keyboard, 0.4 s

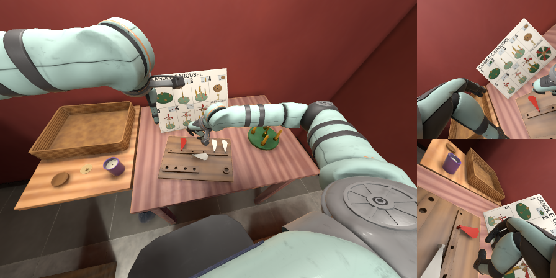R -35 491 379, 4 100 6, -83 0 55, 8, tips 15 25 91, 15 54 92, 5 36 62. L -143 269 305, 0 100 0, 35 0 -94, 81, tips 13 10 103, 18 -89 104, 3 -90 105. Camera 604, 3 80 60, 100 -4 0

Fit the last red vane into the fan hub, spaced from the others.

R> a45 f30 s8 i1 q16 x1
